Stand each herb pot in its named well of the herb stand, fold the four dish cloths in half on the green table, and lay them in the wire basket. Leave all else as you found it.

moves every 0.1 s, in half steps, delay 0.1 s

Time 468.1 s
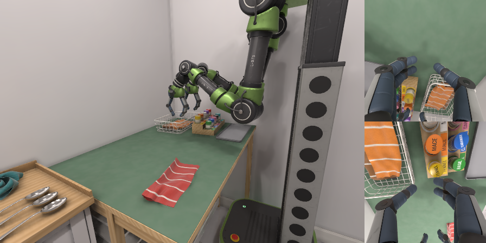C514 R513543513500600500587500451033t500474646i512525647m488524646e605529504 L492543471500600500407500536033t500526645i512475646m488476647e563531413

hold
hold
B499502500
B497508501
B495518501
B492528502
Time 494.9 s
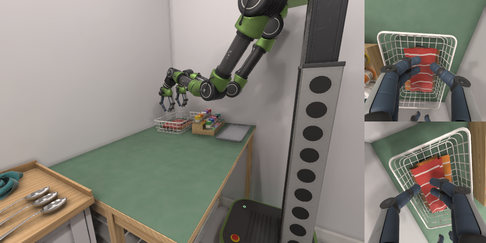C514 R497547577500600500574500433018t500482646i512517646m488517646e583518526 L473547530500600500413500549018t500518646i512483646m488483647e537513453

hold
hold
hold
R503494490t500496500i500504500m500504500 L502494489t500504500i500495500m500496500
R503490480500498500500t500487500i500513500m500513500 L503490476501498502500t500513500i500487500m500487500
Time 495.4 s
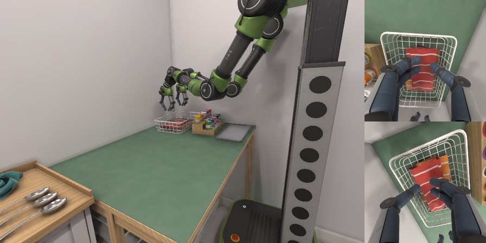C514 R497546577500600500574500433018t500482646i512517646m488517646e583518526 L473546530501600500413500549018t500518646i512483646m488483647e537513453

R506482464t500479500i500521500m500521500 L503484456501496502500t500520500i500479500m500479500
R509476450500496500500t500474500i500526500m500526500 L503478442500494500500t500525500i500475500m500474500
R510470439t500473500i500528500m500528500 L504474429t500527500i500472500m500472500
R511468433500496500500t500473500i500528500m500528500 L505472423500494500500t500527500i500473500m500473500
R511468433500496500500t500474499i500526500m500526500 L505472421t500527499i500472499m500472499
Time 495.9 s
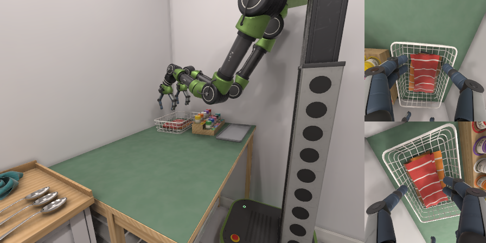C514 R499541567500600500575500434089t500446646i512552647m488553647e585520522 L474542518500600501411500546089t500553646i512448647m488448647e539517446

R510470431500494500500t500481500i500521500m500520500 L505472421498494501500t500519500i500483500m500483500
R510474431i500513499m500513499 L505476421497494500500i500490500m500490500
R511478429500496500500t500494499 L508480421497494500500t500506500i500493500m500494500
R510480427500496500500 L508482421500492500500
R511482421498494501500 L511484421500492500500
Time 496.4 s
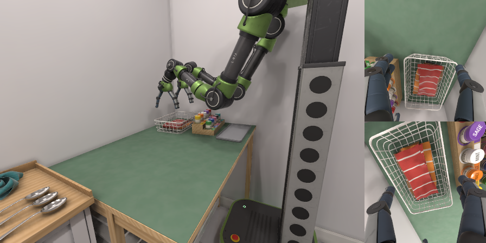C514 R501536554500600501577501437126t500427646i512573647m488573647e586521517 L475537504500600500410500543126t500574646i512427647m488428647e542521439

R509488420500494500500t500499500 L511488421500492500500
R510492417499494498500 L512492423499492498500
R508494418499494498500 L512494423499492498500
R510496417499492498500 L512496423499490498500
R508496418 L512496423500490500500
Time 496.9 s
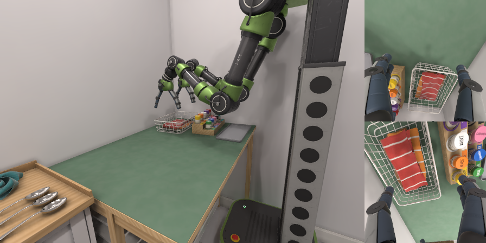C514 R502534537500600500580500440126t500425645i512574646m488574646e589523511 L477535487500600500407500537126t500575646i512426647m488426647e546525431

R510498417498494501500 L512496423498490501500
R510498417498494501500 L512496423498492501500
R510498417500492500500 L512496423498492501500
R508496418500492500500 L512496423500492500500
R508496418500494500500 L512496423500490500500
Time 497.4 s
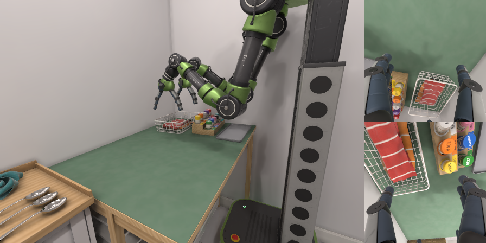C514 R504534520500600500583500444126t500425645i512574646m488574646e591525506 L479535471500600500405500531126t500575646i512426647m488426647e551528422

R508498418500494500500 L512496423500490500500
R508498418500494500500 L513496425500492500500
R509498420500494500500 L513496425499492498500
R511498419497494500500 L513494425499492498500
R511498421497494500500 L512496428498490501500
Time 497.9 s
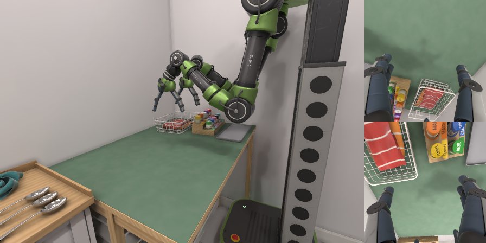C514 R506534501500600501586500448126t500425645i512574646m488574646e593525499 L481534453500600501403500524126t500575646i512426647m488426647e558530414

R510498424498494501500 L512496430498492501500
R508496438500494500500 L511496443498494501500
R506498454 L507496458500496500500
R504498475 L505498477
hold
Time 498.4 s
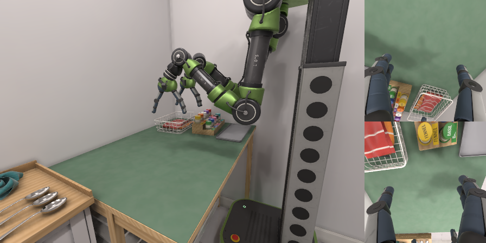C514 R507533489500600500587500451126t500425645i512574646m488574646e593525496 L483534442500600501402500520126t500575646i512426647m488426647e562531411

hold
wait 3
L504498502
R504500502
hold
hold
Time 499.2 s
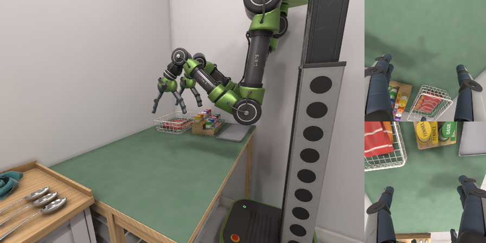C514 R507533489500600500587500451126t500425645i512574646m488574646e593525496 L483534442500600500402500520126t500575646i512426647m488426647e563531411

R503498500
hold
hold
hold
hold
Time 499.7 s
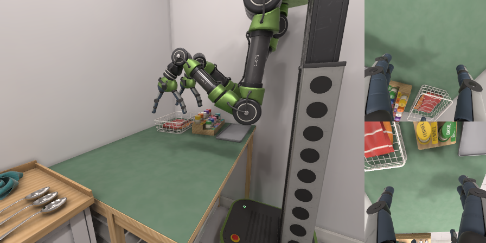C514 R507533489500600500587500451126t500425645i512574646m488574646e593525496 L483534442500600500402500520126t500575646i512426647m488426647e563531411

hold
hold
hold
hold
hold
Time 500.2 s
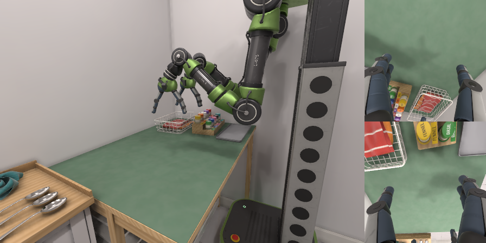C514 R507533489500600500587500451126t500425645i512574646m488574646e593525496 L483534442500600500402500520126t500575646i512426647m488426647e563531411

done
